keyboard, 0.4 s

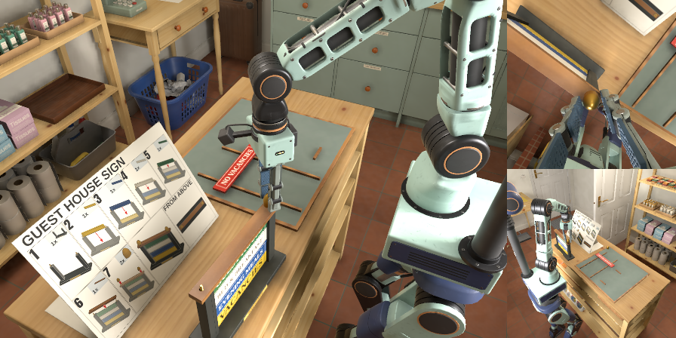R 26 640 637, 1 100 0, -36 1 93, 32. Base. Camera 860, -1 66 75, 100 1 0

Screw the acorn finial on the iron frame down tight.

> f1 q2 z5
